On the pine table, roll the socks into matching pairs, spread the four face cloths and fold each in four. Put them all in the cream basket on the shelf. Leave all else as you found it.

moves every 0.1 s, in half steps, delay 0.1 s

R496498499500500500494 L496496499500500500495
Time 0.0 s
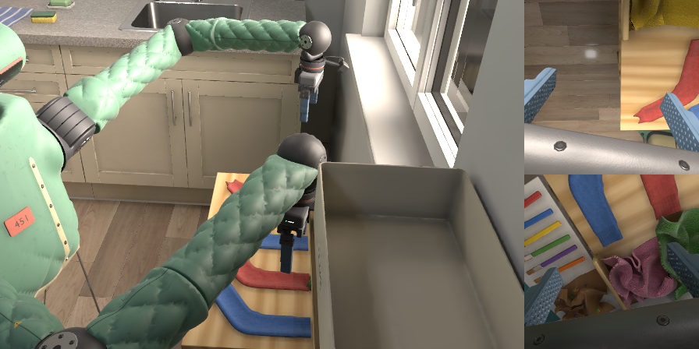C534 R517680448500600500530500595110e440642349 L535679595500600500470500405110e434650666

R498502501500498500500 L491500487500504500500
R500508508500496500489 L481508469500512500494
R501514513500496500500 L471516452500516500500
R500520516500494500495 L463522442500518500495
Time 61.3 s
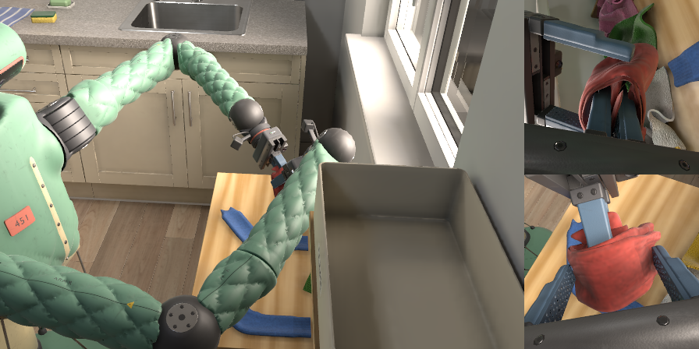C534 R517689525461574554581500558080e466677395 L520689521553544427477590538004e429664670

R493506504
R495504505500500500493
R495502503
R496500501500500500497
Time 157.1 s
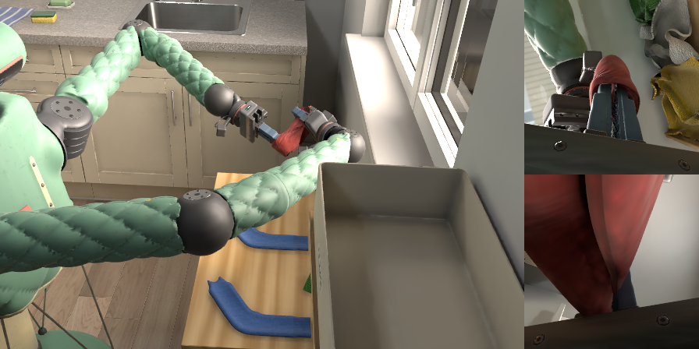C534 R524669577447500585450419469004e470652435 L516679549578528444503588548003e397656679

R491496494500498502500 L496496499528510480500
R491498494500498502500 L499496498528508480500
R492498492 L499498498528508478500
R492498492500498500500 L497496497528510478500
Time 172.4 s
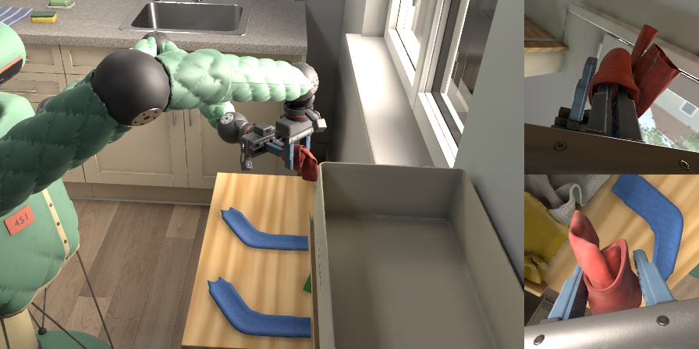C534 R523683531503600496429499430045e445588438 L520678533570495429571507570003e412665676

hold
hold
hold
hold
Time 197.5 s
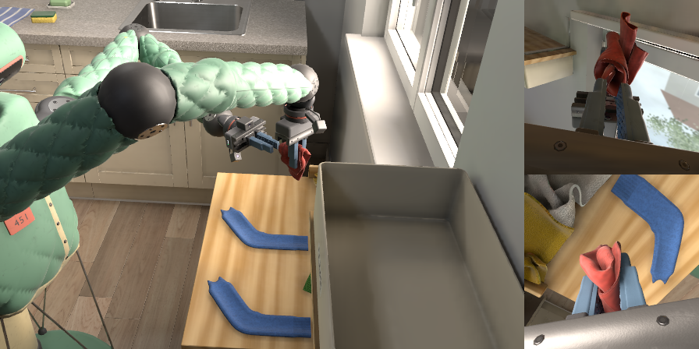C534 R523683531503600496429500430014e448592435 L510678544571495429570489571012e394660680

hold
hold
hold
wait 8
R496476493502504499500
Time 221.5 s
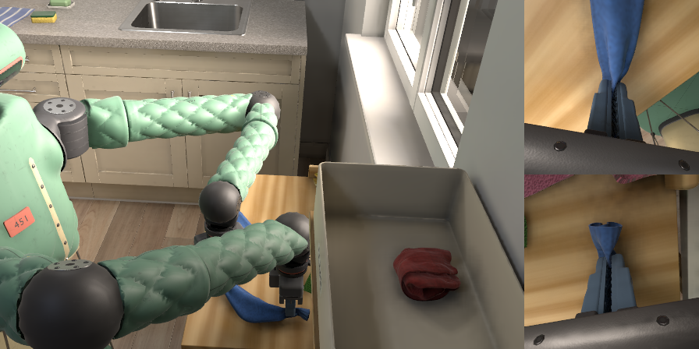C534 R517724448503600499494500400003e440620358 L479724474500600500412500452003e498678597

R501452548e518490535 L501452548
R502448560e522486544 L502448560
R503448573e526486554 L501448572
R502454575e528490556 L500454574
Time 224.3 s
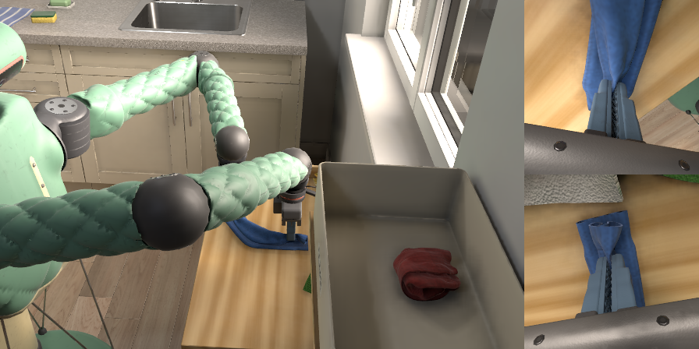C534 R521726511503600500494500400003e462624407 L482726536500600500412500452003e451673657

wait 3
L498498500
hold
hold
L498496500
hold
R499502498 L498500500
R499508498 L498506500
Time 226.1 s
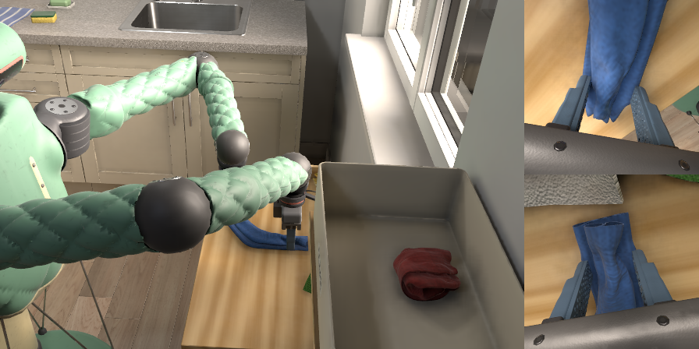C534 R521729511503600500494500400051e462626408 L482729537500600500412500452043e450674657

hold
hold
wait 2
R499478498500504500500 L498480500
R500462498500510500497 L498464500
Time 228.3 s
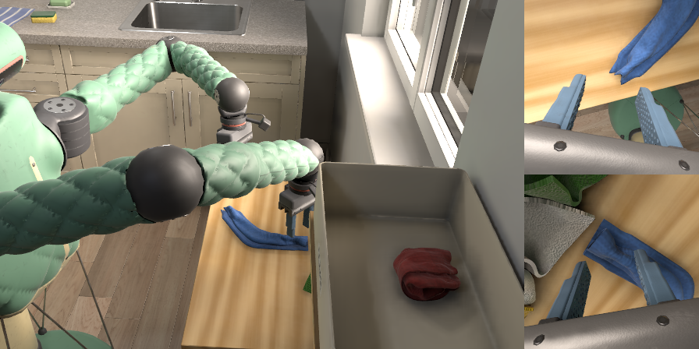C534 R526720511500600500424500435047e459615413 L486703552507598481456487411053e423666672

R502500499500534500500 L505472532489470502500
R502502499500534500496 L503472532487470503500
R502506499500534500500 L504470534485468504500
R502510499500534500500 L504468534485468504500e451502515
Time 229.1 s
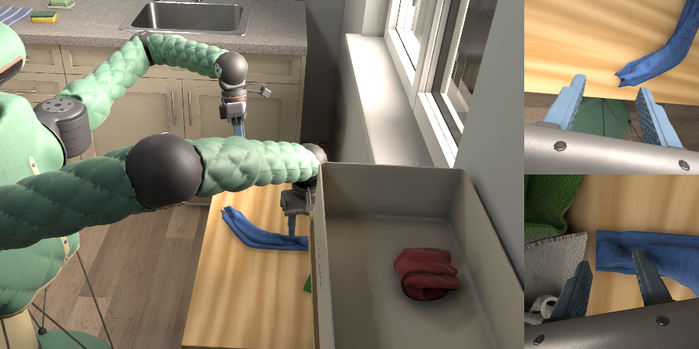C534 R528723510500600500402499479043e459613418 L488692567514594468499468405053e402665679

R500510500500534498500 L503480523485468504500
R500506498500530498500 L502484517486472505500
R499502496500520500500 L500488510491482504500
hold
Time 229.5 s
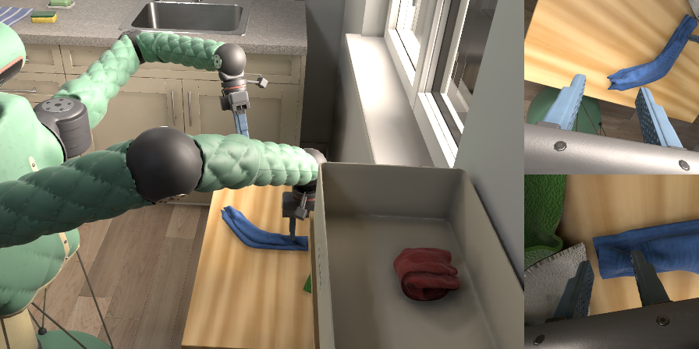C534 R528726510500600500400500502040e459612421 L489689572519590462521458412053e392665681

L499496498500498500500
hold
hold
hold
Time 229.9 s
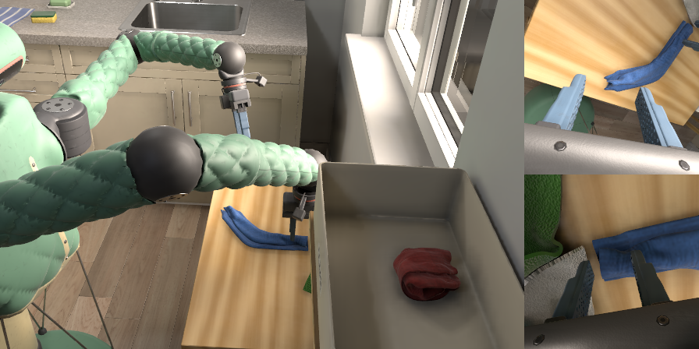C534 R528726510500600500400500506040e459612421 L489688573520590461525457413053e392665681

R498502501501500502500 L499496498497496503500
R495510503501500506500 L501494496494490509500
R495514503500500510500 L501494494493486511500
R496514501500500510500 L501494496493486511500
R496510501 L501494496492486508500
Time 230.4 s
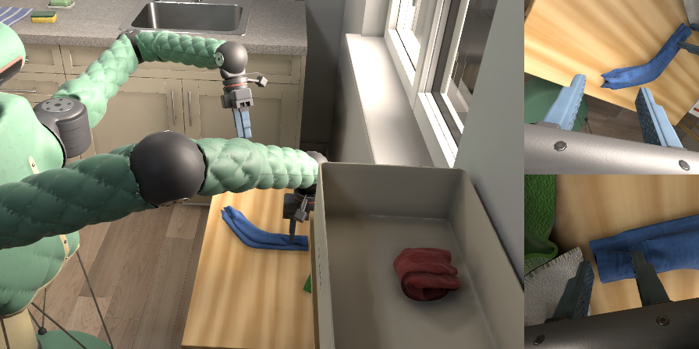C534 R528728511495600500400495506040e460615421 L490688572518590459532456416053e392665681

R496506499 L501492494492488508500
R496504499 L501492494491486510500
R498504500500500500490 L501492494493486511500
R496502499 L503492497493486511500
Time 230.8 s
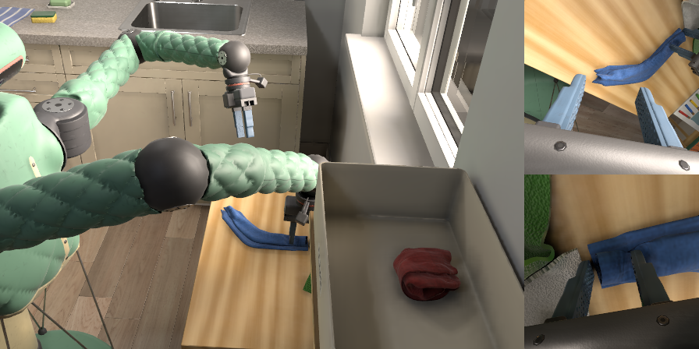C534 R528730511493600500400493506040e461617422 L491687571515588455545453424053e393665681

R494502499500500500480 L503492495491488510500
R492502500 L503492495491488510500
R492502500500500500490 L503492495491486510500
R492502500 L505492495494486509500
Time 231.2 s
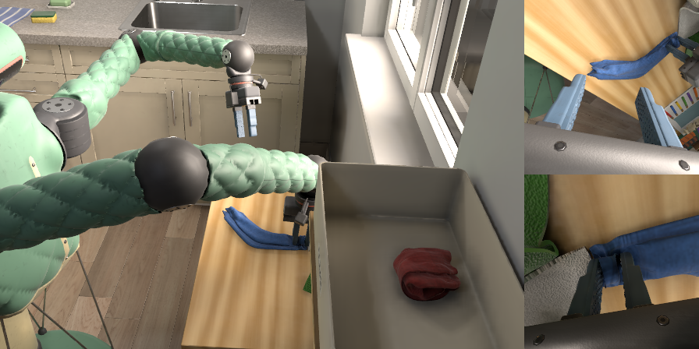C534 R527731511493600500400493506020e461617422 L492686571513587452554453430053e394664680

R492502498502500500495 L505492495494486509500
R492502498502500500495 L503492495491486510500e511508498
R492502498500500500500 L503492495491486510500
R490502500 L505490495491488510500
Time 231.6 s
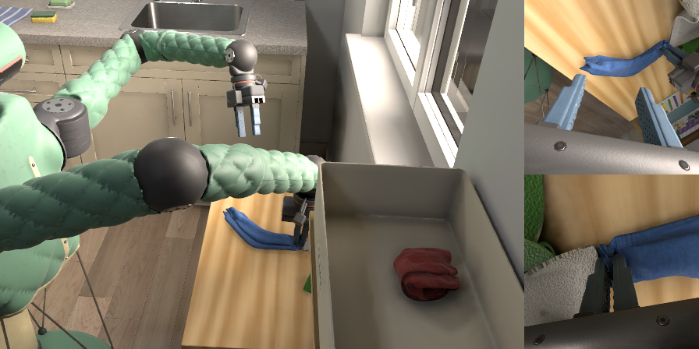C534 R526730511493600501400493506006e461617421 L493685570511584448566454440053e395665680

R490500500 L505490495494488509500
R492490500500498498490 L506490493494486509500
R492476500 L506490493493486511500
R489462502501496496500 L505490495491486510500
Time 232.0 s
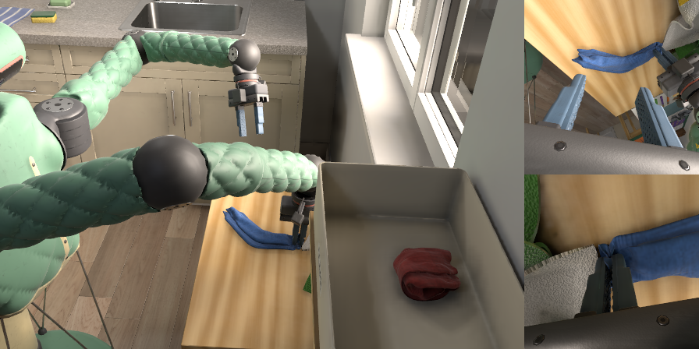C534 R525730511493600500400493505004e460616421 L495684569511583445573456448053e396665680

R489454502 L503490495491486510500
R489448502499498496500 L504490493492488508500
R489446503499496496500 L506492493494488509500
R486444505501494494500 L506492493493486511500
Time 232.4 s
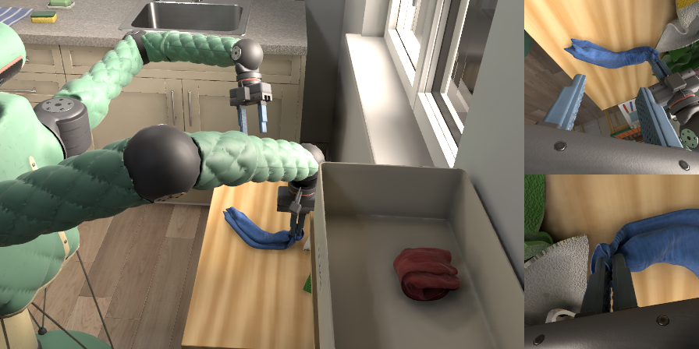C534 R523720512496600500400496503004e457608420 L497683568510580441582459459053e397665680

R486446505502494492500 L505490495493488511500
R491464504501496494500 L503492497495492505500
hold
hold
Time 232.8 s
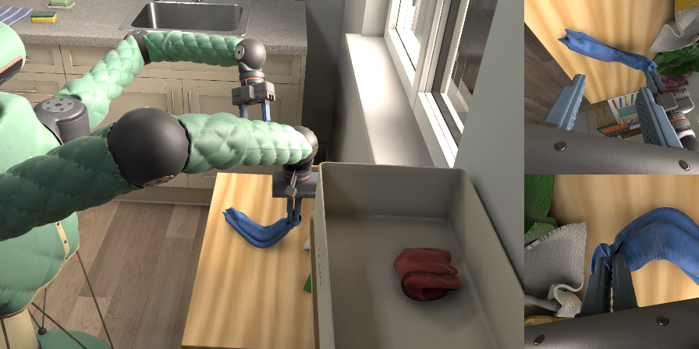C534 R521712513500600501400500500004e454603418 L498682567510578438586463466053e398665680

R499498498500500498500
hold
hold
hold
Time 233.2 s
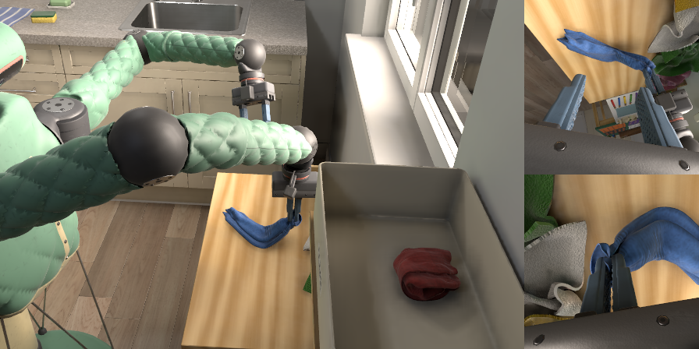C534 R521712513500600501400500500004e454602418 L498682567510578438587462467053e397665680

hold
R491470504501496494500 L501494496497494505500
R482444508502494490500 L505492495494490509500
R477428511501492488500 L506490493494488509500
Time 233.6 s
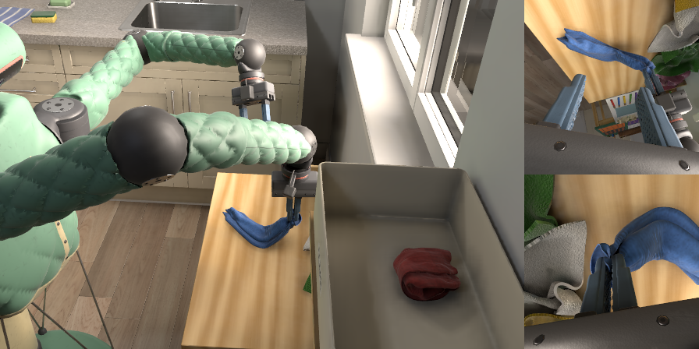C534 R521710513502600501400502499004e453601418 L498682567510577438588463469053e397665680

R476430513501492488500 L503490495493486511500
R478432513503492488500 L505490495491486510500
R483434512503494488500 L507492496491486510500
R485436513502494490500 L508492494493486511500
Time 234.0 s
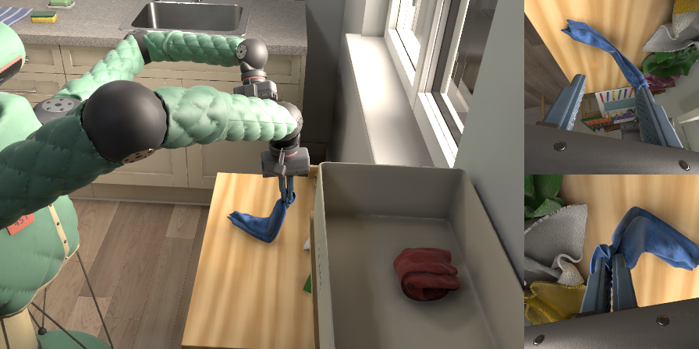C534 R516695516511599503401511493004e445589416 L500680566511574434593469480053e398665680

R486436513502494490500 L506490493493486511500
R486436513502494490500 L506490493492488508500
R487436511502494490500 L505490495492488508500
R488436514500494490500 L505492495491486510500
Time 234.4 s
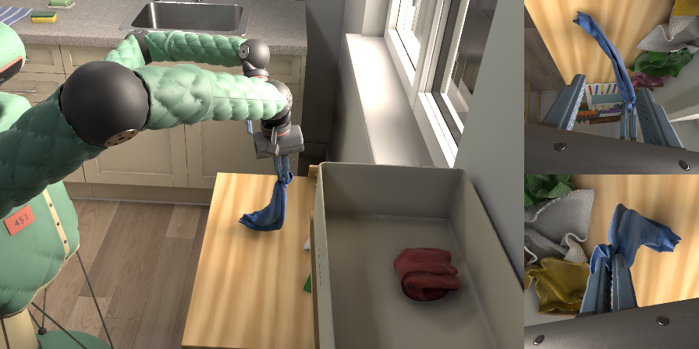C534 R514684519517598505402518490004e440583416 L502679565511572431596475490053e399665680

R488440514500494490500 L505492495493486511500
R491440512502494490500 L505492495493486511500
R493440511502494490500 L505490495492486508500
R495442511502494490500 L505490495492486508500
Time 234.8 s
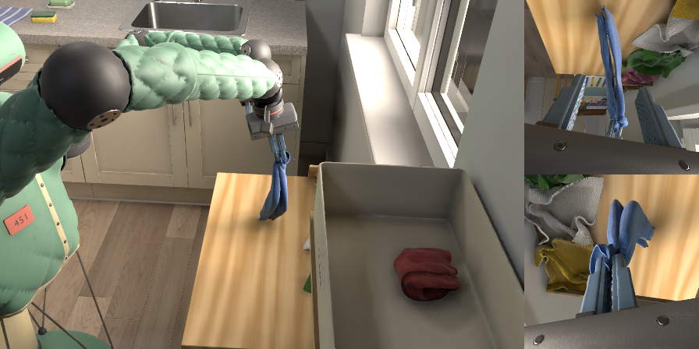C534 R512671522524597507404524486004e435577416 L503678565513569429598482501053e399664680

R497442512502494490500 L505490495493486511500
R500444510500494490500 L505492495493488511500
R502442511500496490500 L505492495491488510500
R503442511500496490500 L503492497491486510500
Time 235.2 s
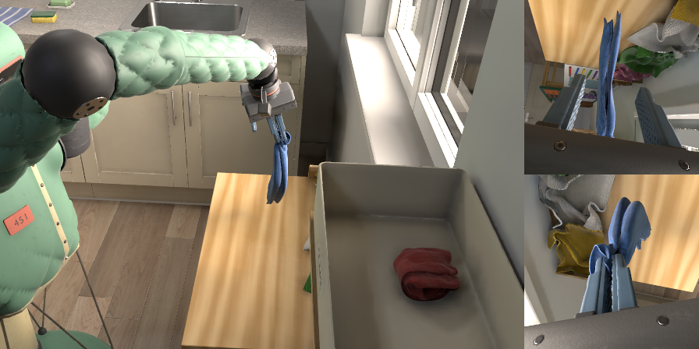C534 R512660524530595509407531482004e431573415 L505677564515566426599490511053e399664680

R506440510502496492500 L503492497491486510503
R506442508502494492500 L503492495494486509500
R508440508500494490500 L503492495494486509500
R508444508500496490500 L503492495493486511500
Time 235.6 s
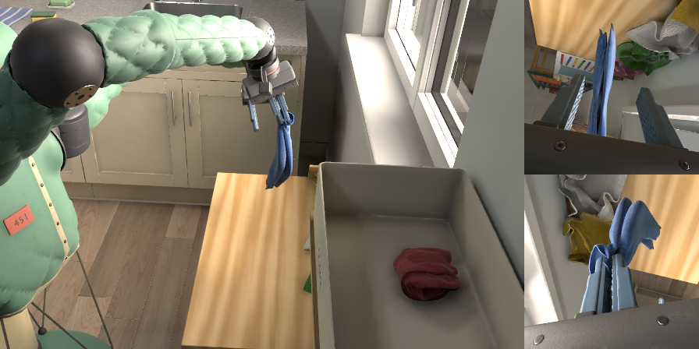C534 R514648527535593511409536480004e427570416 L506676563518563424598498521056e398664680

R508446510500496490500 L503492497491486510500e502508500
R508452508500496492500e498496518 L503494497492488508500
R507456506500494492500e498496518 L501494496491488510500
R505462505500494490500e501498513 L501494496491486510500
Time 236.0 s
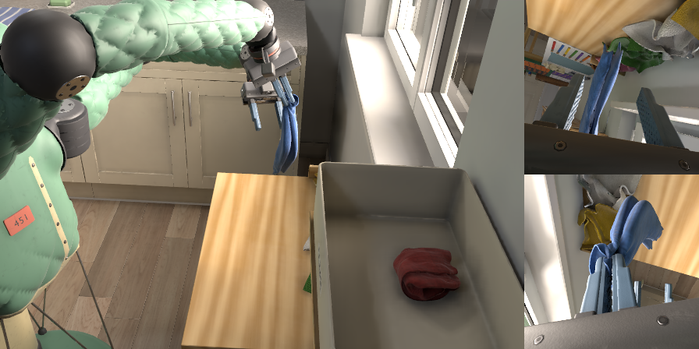C534 R516638529540591512412542477004e424567417 L507675563521560423595507531056e397665680

R503472503502496490500e503502511 L501494496494486509500
R502482500 L500494498497492505500
hold
hold
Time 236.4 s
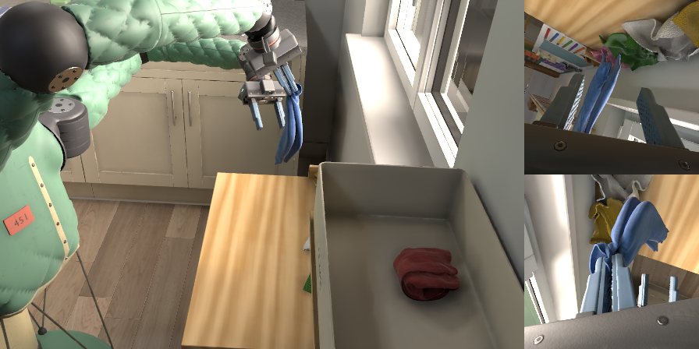C534 R517632530545588514415547475004e422565417 L508675562524558422591514538056e396664680

hold
hold
hold
hold
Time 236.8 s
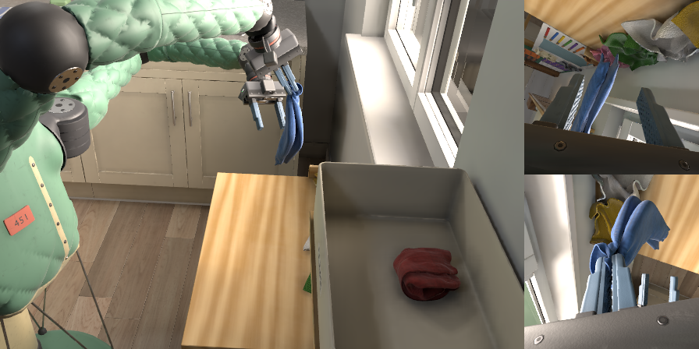C534 R518632530545588514415547475004e423565417 L508675563523558422591514538056e396664680

hold
hold
L500502490500500500497
L503506480502500500496
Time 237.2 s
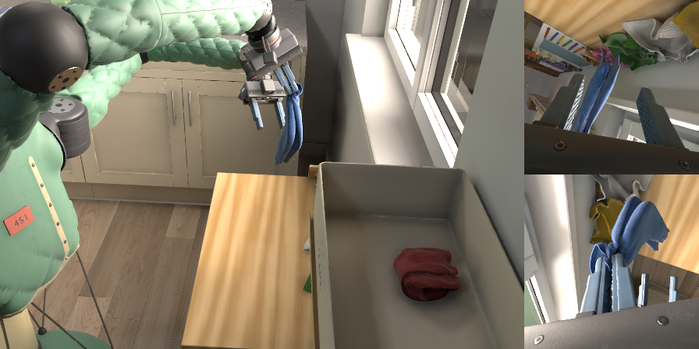C534 R518632530545588514415547475004e423565417 L508675562524558422591514538056e397664680

L505512472
L508514467502500500496
L509516465502500500500
L509516463504500501500
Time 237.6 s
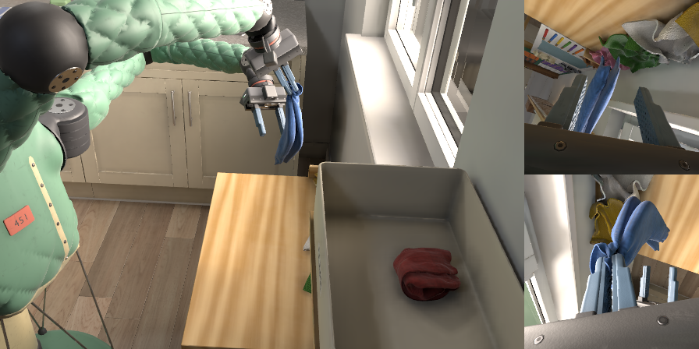C534 R518632530545588514415547475004e423565417 L510678557523559422591514538051e401664679

L509516463
L509516463502500500496
L508516467502500500500
L506512468
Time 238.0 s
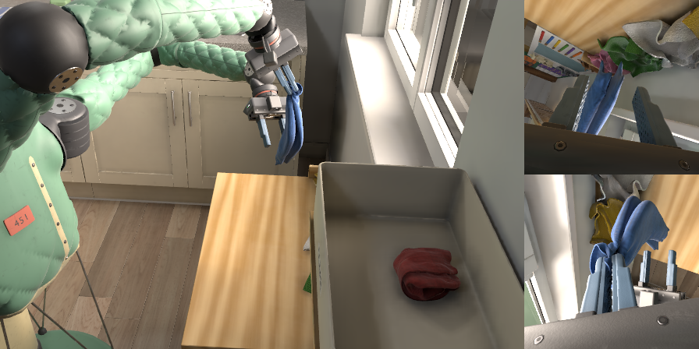C534 R518632530545588514415547475004e422565417 L512682550523560423591514538047e409665677

L504510474502500499500
L503506480504500499500
hold
hold
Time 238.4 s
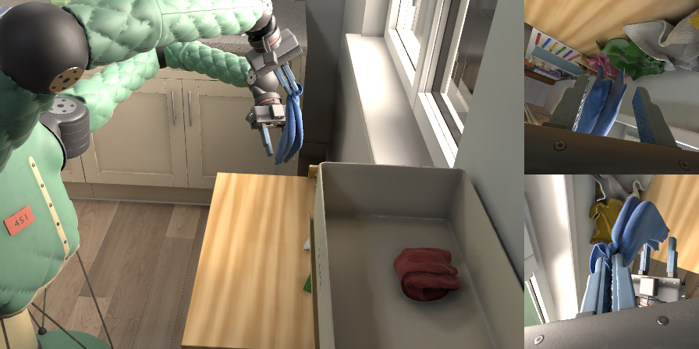C534 R518632530545588514415547475004e422565417 L514685545523562424591513538047e414666676

L498498500
hold
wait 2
L497498495500500500491
L498502491500500500479
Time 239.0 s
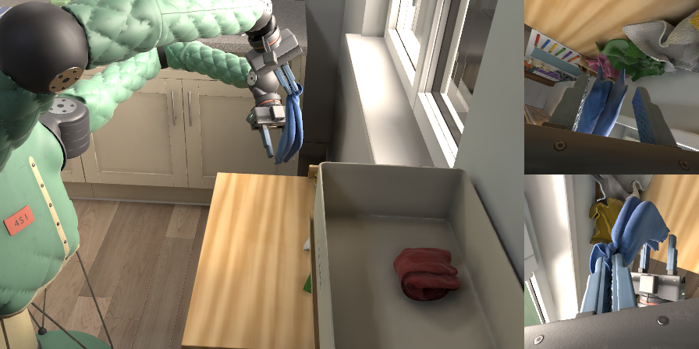C534 R518632530545588514415547475004e422565417 L514685544523562425591513538047e415666675

L500504490
L500502492500500500477
L499500494
L499500496500500500488
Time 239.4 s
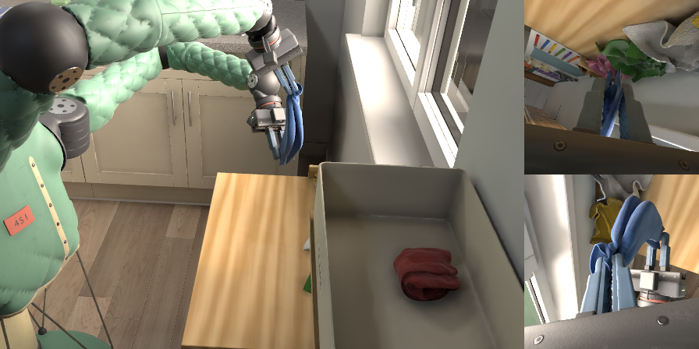C534 R518632530545588514415547475004e422565417 L515686543522562425591514538012e416666675

L499500496
L497498495
L497498495
hold
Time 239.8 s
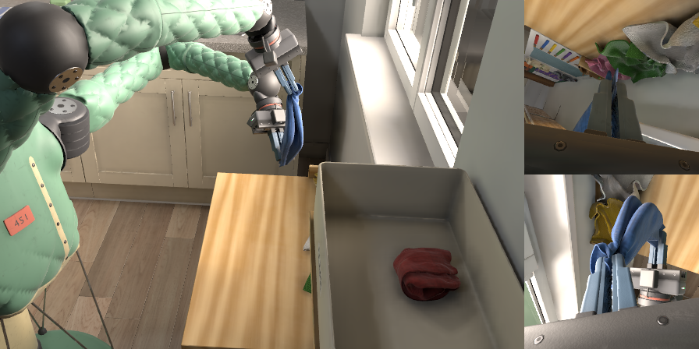C534 R518632530545588514415547475004e422565417 L515687542522562425591514538003e417666675

L499496498
hold
hold
hold
R499498496500498500500 L498496493499506487500
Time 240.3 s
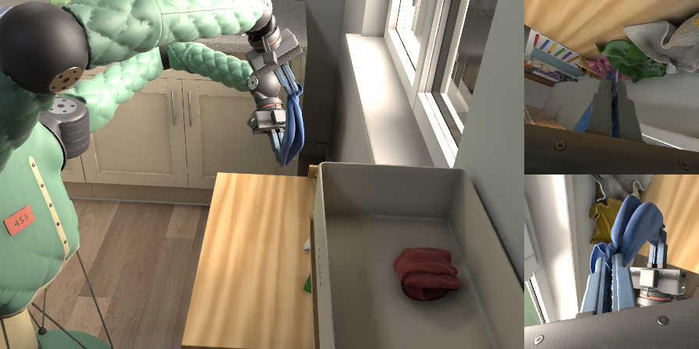C534 R518632530545588514415547475004e422565417 L515687542522562425591514538003e417666675

R501500494500496500500 L498494489500512475500
R504500493500496502500 L499494487501514471500
R504500493500496502500 L499494487501514469500
R504500493500496502500 L498496489501514469500
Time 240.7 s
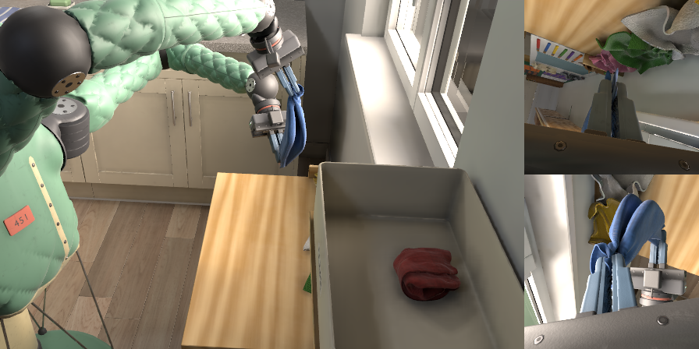C534 R518632529543589514415546473004e423566416 L515686540526558423595499531003e416666675

R504500493498496501500 L497494489501514469500
R506500493498496501500 L497494487503514470500
R506500493500496502500 L497494487504514468500
R506500493500496502500 L499494487504514468500
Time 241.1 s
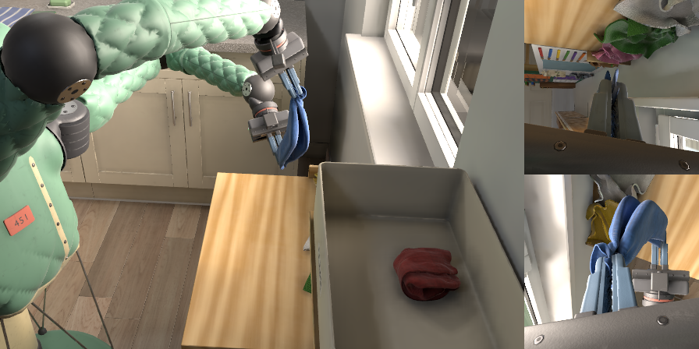C534 R520633528541590514415544470004e425568415 L515686538530553421595477521003e415666675

R506500493500496502500 L499494487506512468500
R505500495500496502500 L497494487505512470500
R507500496500496502500 L497494489505512470500
R507500496499496504500 L497494489508512469500
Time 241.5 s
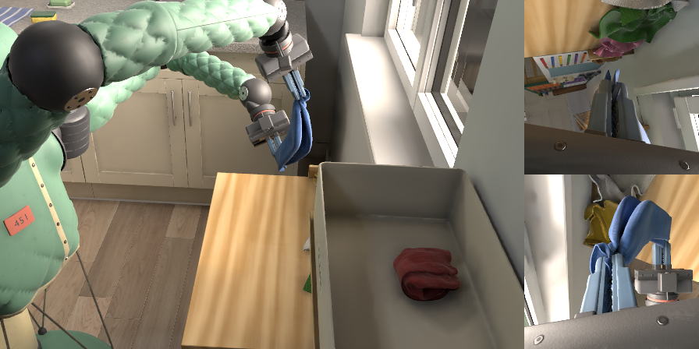C534 R522634527539591515415542468004e428570414 L515686536534549420589457512003e415666675

R507502496499496504500 L497494487508512467500
R507502496497496503500 L497496487508512469500
R505502495497496503500 L499496487508512469500
R507502498499496504500 L497494489510512469500
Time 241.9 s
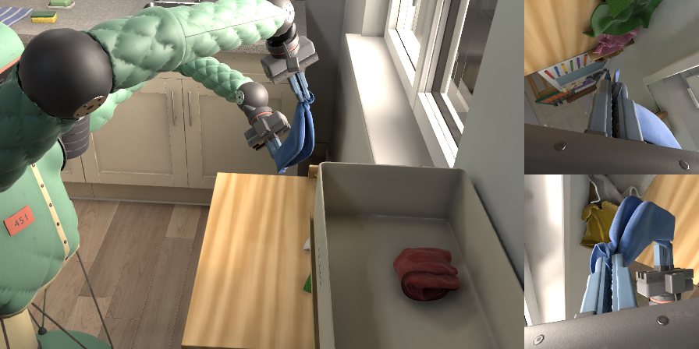C534 R524635526536592515415539465004e430573414 L515685534538545419578437501003e415666675

R507502498499496504500 L497494487510512469500
R507502496 L497496487511510470500
R507502498497496503500 L497496489511510470500
R507504498497496503500 L497494489511512470500
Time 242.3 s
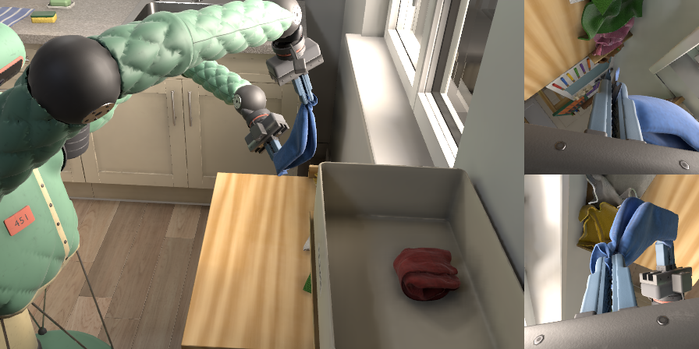C534 R526636526533593515415536463004e433575415 L515685531541542419562422490003e416666675

R507504498499496504500 L497496489511512470500
R507504498499498504500 L497496487513510470500
R505504495497498505500 L495494486513510470500
R505504497497496505500 L495494486513512470500
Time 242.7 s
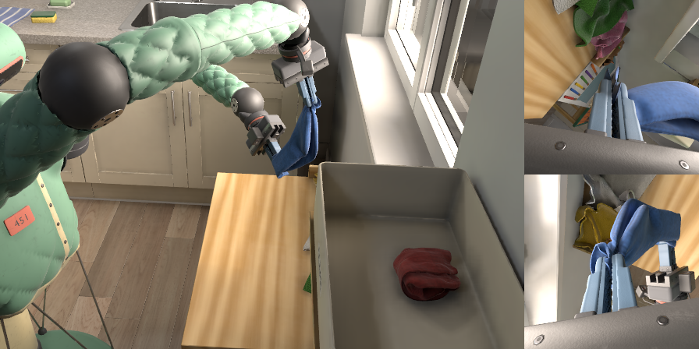C534 R528638526530594514414533460004e435577416 L515685529543541420543412479003e416667675

R505504497497496505500 L495494486513512470500
R505506497497496505500 L495496486515510471500
R505506497497496505500 L495496486515510473500
R504508499497498505500 L495494486515512471500
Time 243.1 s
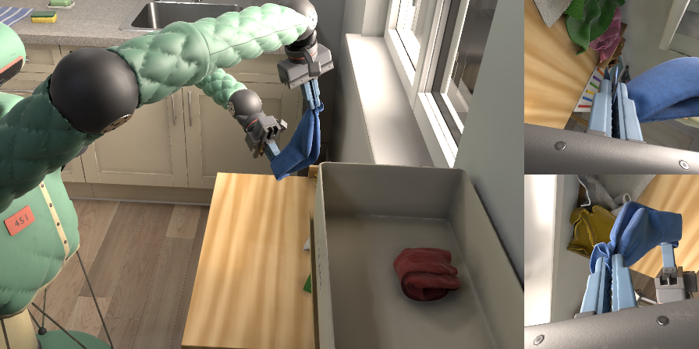C534 R530639525525596512414528457004e438580417 L514684527545540420522408467003e418667674

R504508501496498507500 L493494488515512471500
R504510501496498507500 L493496488515510471500
R504510501496496507500 L495496488515510471500
R504510501497496505500 L495496486515512471500
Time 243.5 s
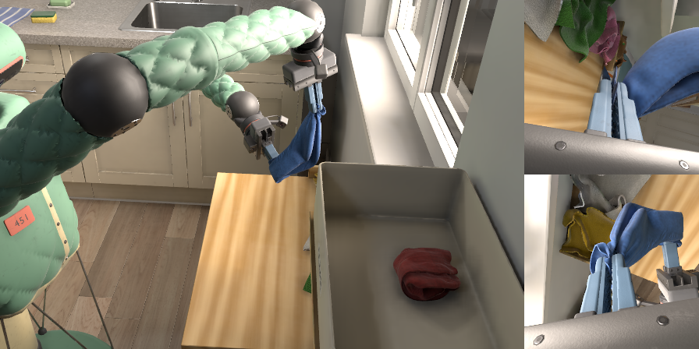C534 R532642526520598510414522455004e441584421 L514684525547538421497411455003e420667674

R503510503499498506500 L495496488515512471500
R503512505497498505500 L495496488515510471500
R505512505497496505500 L494494490517510473500
R505510505497496505500 L494494490517510473500
